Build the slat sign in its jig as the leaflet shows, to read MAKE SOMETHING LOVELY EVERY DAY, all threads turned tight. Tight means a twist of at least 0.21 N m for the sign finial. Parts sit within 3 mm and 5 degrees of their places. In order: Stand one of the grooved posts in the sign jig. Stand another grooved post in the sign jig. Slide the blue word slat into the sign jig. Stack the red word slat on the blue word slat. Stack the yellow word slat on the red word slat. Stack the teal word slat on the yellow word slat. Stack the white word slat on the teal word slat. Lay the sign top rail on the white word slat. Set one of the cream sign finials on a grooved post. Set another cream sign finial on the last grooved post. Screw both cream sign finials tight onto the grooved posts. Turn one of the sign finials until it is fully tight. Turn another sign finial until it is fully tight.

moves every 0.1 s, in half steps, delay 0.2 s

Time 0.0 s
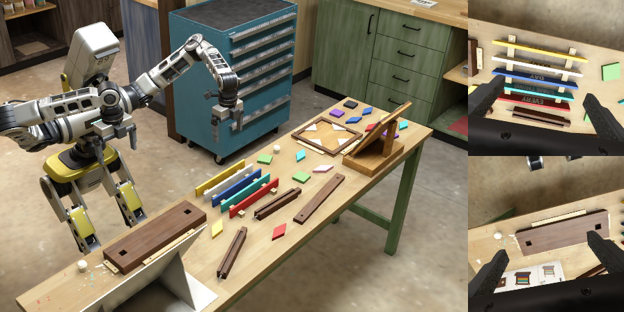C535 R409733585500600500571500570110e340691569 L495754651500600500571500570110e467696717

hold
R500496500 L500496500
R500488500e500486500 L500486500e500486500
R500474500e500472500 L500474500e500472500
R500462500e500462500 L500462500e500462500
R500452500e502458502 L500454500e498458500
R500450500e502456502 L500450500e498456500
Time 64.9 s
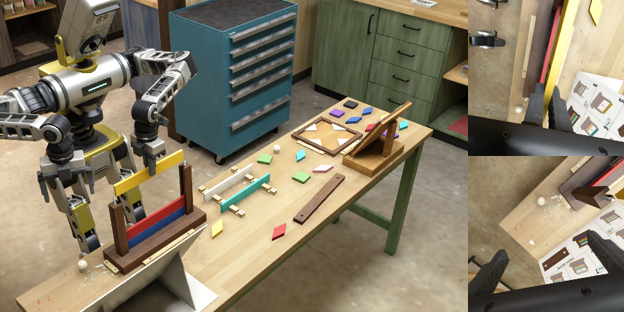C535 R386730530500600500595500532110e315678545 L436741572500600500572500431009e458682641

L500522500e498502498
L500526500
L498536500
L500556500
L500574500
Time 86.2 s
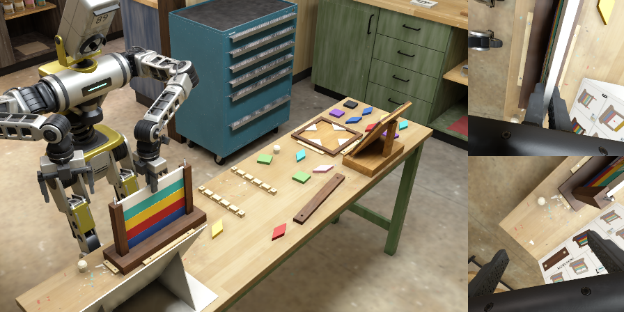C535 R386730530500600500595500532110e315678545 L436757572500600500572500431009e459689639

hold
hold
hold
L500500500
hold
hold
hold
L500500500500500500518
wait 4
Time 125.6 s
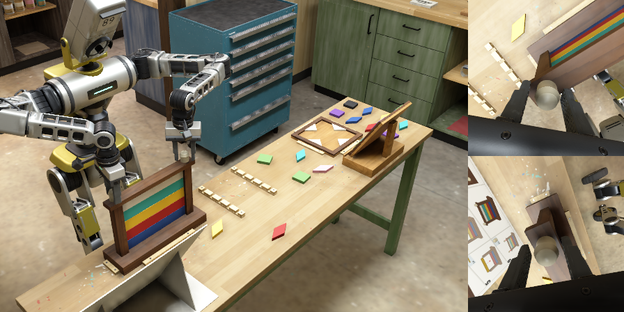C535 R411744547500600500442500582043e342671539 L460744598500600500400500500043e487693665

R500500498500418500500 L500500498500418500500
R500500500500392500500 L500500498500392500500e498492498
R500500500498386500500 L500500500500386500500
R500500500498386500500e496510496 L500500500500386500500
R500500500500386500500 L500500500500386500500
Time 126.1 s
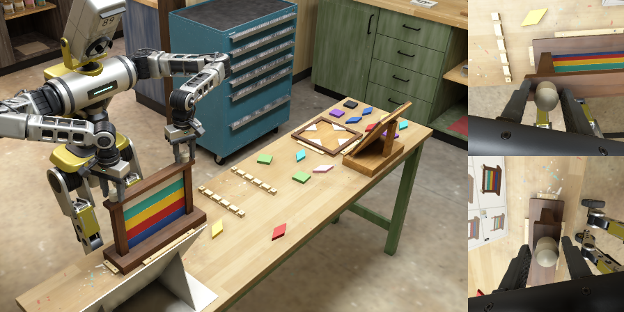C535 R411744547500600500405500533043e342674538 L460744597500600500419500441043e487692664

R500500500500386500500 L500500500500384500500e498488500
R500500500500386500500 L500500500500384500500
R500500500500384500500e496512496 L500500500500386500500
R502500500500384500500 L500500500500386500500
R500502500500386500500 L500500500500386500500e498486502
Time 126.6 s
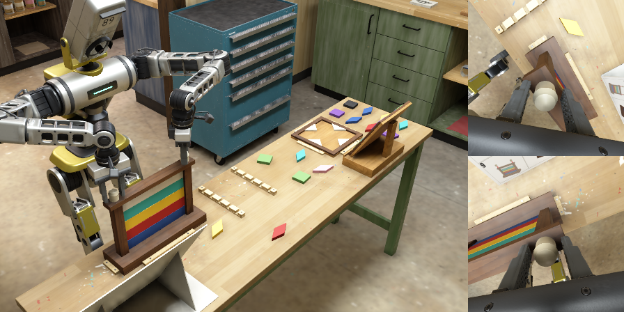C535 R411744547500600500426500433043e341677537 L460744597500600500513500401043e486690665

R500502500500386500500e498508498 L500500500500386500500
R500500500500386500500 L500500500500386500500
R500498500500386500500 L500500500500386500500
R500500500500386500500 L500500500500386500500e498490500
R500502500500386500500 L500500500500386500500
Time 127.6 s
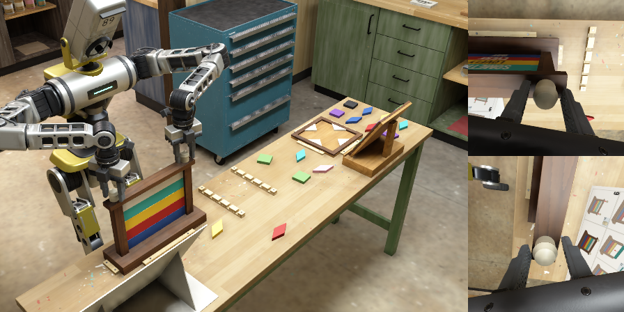C535 R412744547500600500597500474043e341683535 L460744597500600500576500565043e485684665

R500500500500386500500e500502500 L500500502500386500500
R500500500500386500500 L500500500500386500500e494482499
R500500500500388500500 L500500500500388500500
R500500500500408500500 L500500500500408500500
R500500500500436500477 L498500500500436500477
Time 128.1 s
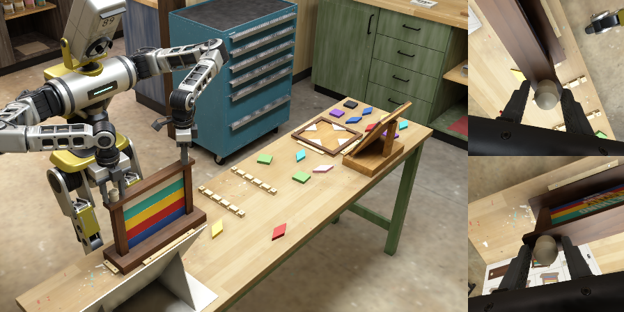C535 R412744547500600500569500572043e340685535 L460744597500600500480500598043e484680665

R500500500500466500500 L500500500500466500500
hold
hold
L500500500500500500500
hold
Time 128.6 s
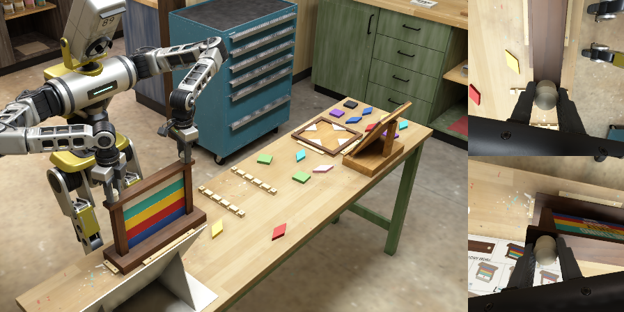C535 R411744547500600500534500594029e340686534 L460744597500600500443500582029e483678665

hold
R500500500500548500500 L500500500500548500500e502502502
R500500500500594500500 L500500500500596500500
R500500500500612500500e502490502 L500500500500614500500
R500500500500614500500 L500500500500614500500
R500500500500614500500 L500500500500614500500e504512500
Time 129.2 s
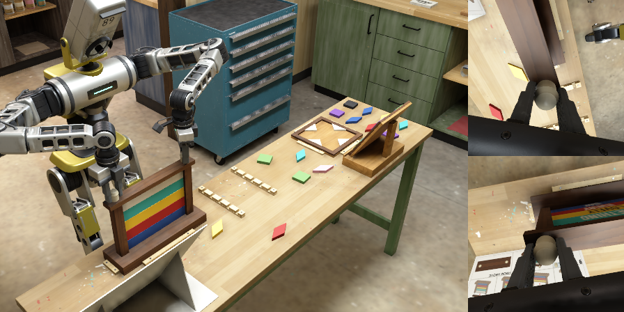C535 R411744547500600500572500570029e340686534 L460744597500600500485500599029e484679665

R500500500500614500500 L500500500500614500500
R500500500500616500500e500486504 L500500500500614500500
R500500500500616500500 L502500500500614500500
R500500500500614500500 L502500500500614500500e502510498
R500500500500614500500 L500500500500614500500
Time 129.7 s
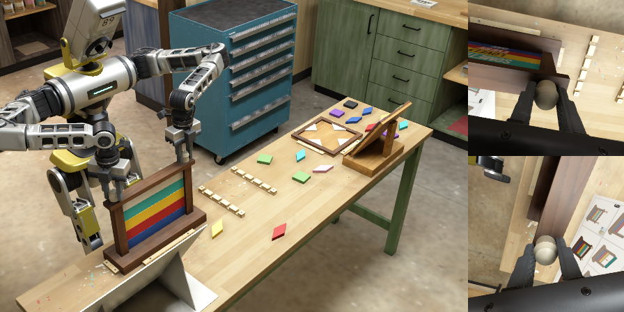C535 R411744547500600500595500470029e341683535 L460744597500600500579500561029e485684665

R500500500500616500500 L500500500500616498500
R502500500500616500500 L500500500500616498500e500508498
R502500500500614498500e500488504 L500500500500614500500
R500500500500614498500 L500500500500614500500
R500500500500614500500 L502500500500614500500
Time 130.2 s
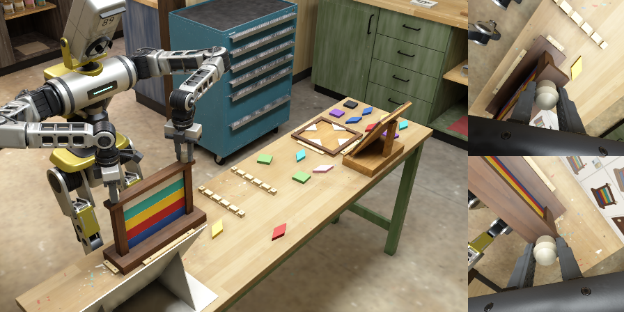C535 R411744547500600500519500402029e341681536 L460744597500600500591500460029e486687665

R500500500500614500500e504486504 L500500500500616500500e500508500
R500500500500614500500 L500500500500616498500
R500500500500616500500 L500500500500614498500
R500500500500616500500e504486504 L500500500500614500500e502508500
R500500500500614500500 L500500500500614500500
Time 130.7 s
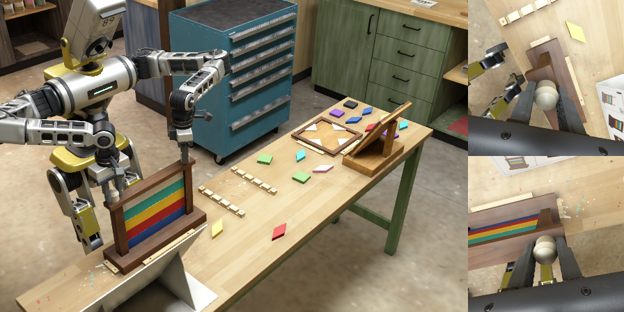C535 R411744547500600500423500436029e341678537 L460744597500600500508500400029e486690665

R500500500500614500500 L500500500500614500500
R500500498500616500500e503486506 L500500500500616500500e500506500
R500500498500616500500 L500500500500616500500
R500500500500610498500 L500500500500610500500
R500500500500586498500 L500500500500586500500
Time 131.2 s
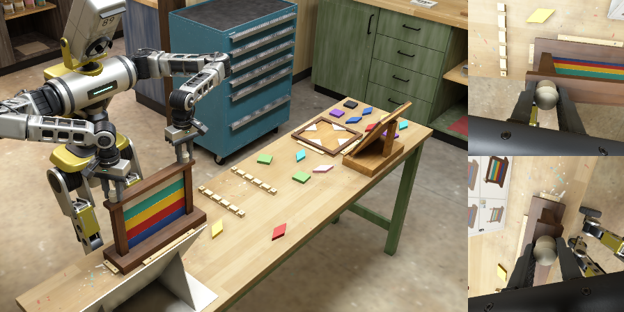C535 R411744547499600500407500537029e342674538 L460744597500600500416500445029e487692665

R500500500500556500500e504488504 L500500500500558500500e500498500
R500500500500528500500 L502500500500528500500
R500500500500510500500
L500500500
hold
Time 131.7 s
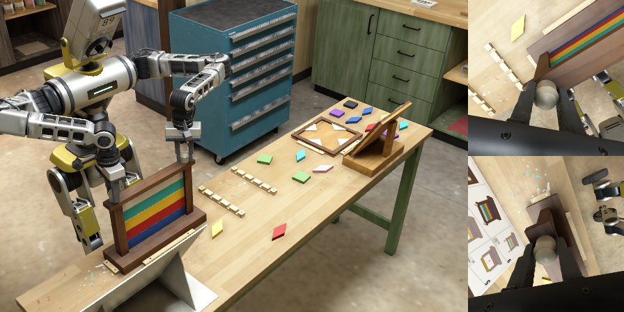C535 R411744547500600500442500582029e342672539 L460744597500600500400500499029e487693665

R500500500500500500514 L500500500500502498514
hold
hold
hold
R500500500500492500500 L500500500500492500500
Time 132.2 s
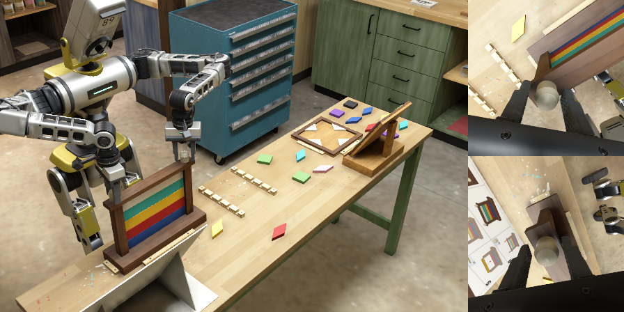C535 R411744547500600500443500582043e342672539 L460744597500600500400500500043e487693665

R500500500500452500500 L500500500500452500500
R500500500500410500500 L500500500500408500500
R500500500500390500500 L500500500500390502500e498494498
R500502500500386500500e498512496 L500500500500386502500
R500500500500384500500 L500500500500384500500
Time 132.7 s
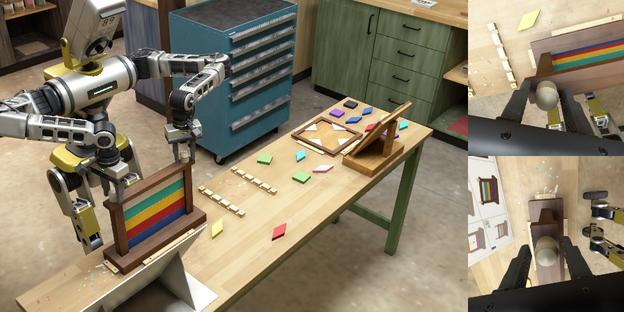C535 R411744547500600500413500549043e342673538 L460744597500600500410500456043e487693665

R500500500500384500500 L500500500500386500500e498488500
R500500500500386500500 L500500500500386500500
R500500500500386500500e498510496 L500500500500386500500
R500500500500386500500 L500500500500386500500
R500502500500386500500 L500500500500386500500
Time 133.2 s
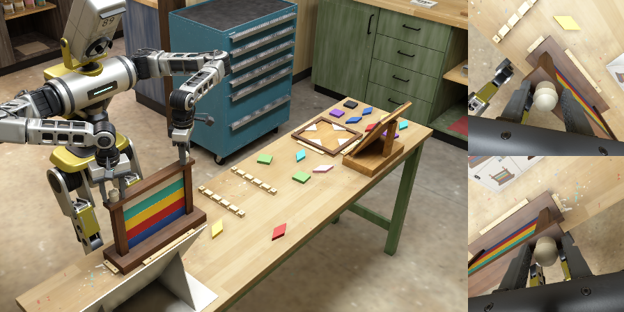C535 R411744547500600500416500446043e341677537 L460745597500600500496500400043e486690665

R500500500500386498500e498510498 L500500500500386500500e498488500
R500500500500386500500 L500500500500386500500
R500500500500386500500 L498500500500384500500
R500500500500386500500 L500500500500384502500e496486498
R500500500500384500500 L500500500500386502500
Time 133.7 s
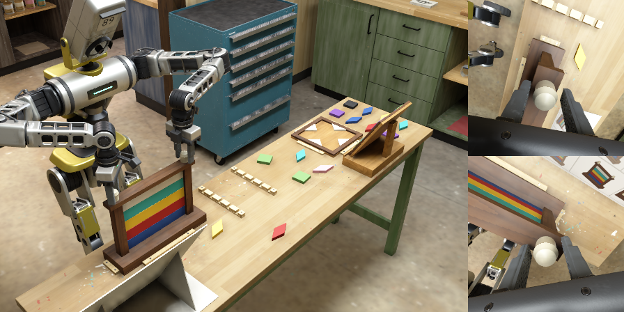C535 R411744547500600500507500400043e341680536 L460744597500600500585499448043e486688665

R500500500500384500500e498506498 L500498500500386500500
R500500500500386500500 L500500500500386500500
R500500500500386500500 L500500500500386500500e496486500
R500500500500386500500 L500500502500386500500
R500500500500386500500e500502500 L500500500500386500500
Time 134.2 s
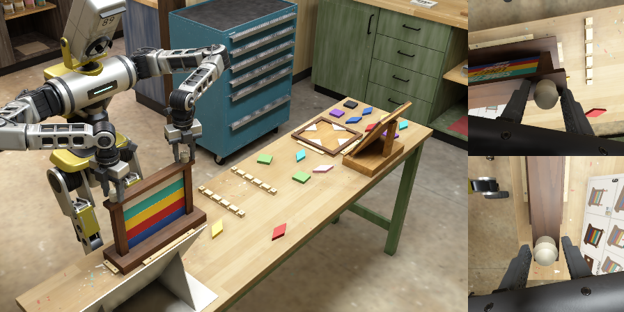C535 R411744547500600500591500458043e341683535 L460744597500600500586500550043e485685665

R500500500500386500500 L500500500500386500500
R500500500500386500500 L500500500500384500500e496482502
R500500500500386500500 L500500500500384500500
R500500500500390500500 L500500500500390500500
R500500500500414500500 L500500500500414500500
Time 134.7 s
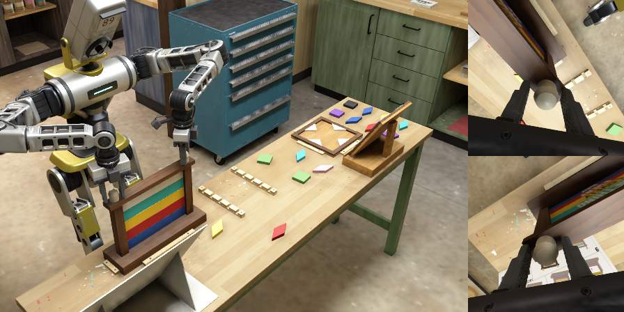C535 R411744547500600500580500560043e340685535 L460744597500600500497500600043e484681665

R500500500500442500477 L500500500500444500477e496486502
R500500500500470500500 L500500500500472500500
hold
hold
hold
